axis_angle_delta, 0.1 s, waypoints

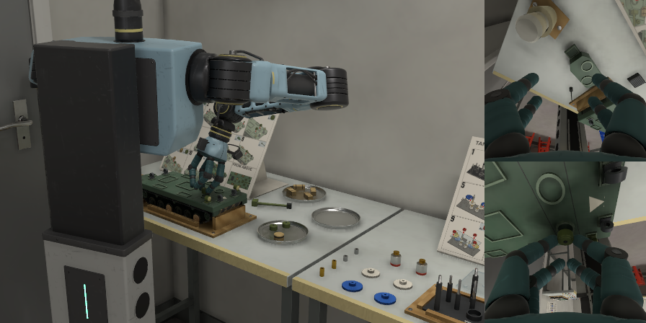R 279 -46 892, -38 23 -90, -53 -85 1, 17, tips 18 -16 131, 19 17 131, -19 10 128, -19 -8 128. L 493 299 910, -22 -9 -97, 38 -93 0, 70, tips 19 43 131, 19 -43 131, -19 -43 131, -19 42 131. Base. Camera -1081 -774 1449, 87 39 -30, 41 -91 0

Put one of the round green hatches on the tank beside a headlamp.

right position: 0.0 0.0 -0.3; rotation: 0.77 -0.51 -0.39 0.5; gripper: 0.3; thumb: 0.0 0.6 -0.2; index: 0.0 -0.9 -0.3; middle: 0.0 0.0 0.0; ring: 0.0 0.0 0.0
left position: 0.1 -0.1 0.0; gripper: 7.0; thumb: 0.0 0.0 0.0; index: 0.0 0.0 0.0; middle: 0.0 0.0 0.0; ring: 0.0 0.0 0.0
base: 0.0 0.0 0.1
